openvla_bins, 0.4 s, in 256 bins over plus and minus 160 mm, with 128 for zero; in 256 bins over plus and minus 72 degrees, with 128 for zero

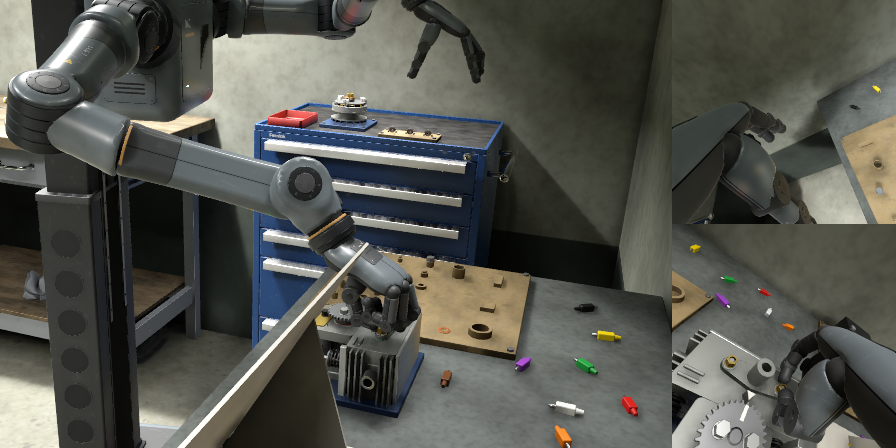R 60 144 969, 2 95 32, 91 12 -39, 0, tips 17 36 107, 25 56 109, 6 43 70, -13 40 62. L 204 -283 1373, -4 95 32, -99 -7 7, 96, tips 17 13 122, 29 -106 123, 6 -107 125, -18 -107 121. Base. Camera 522, 4 -95 -32

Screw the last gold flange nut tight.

128 129 129 127 138 131 0 128 128 128 128 128 128 128 128 125 128 129 125 128 128 128 128 128 128 255 128 128 128 128 128 128 128 128 128 128 128 128 128 128 128
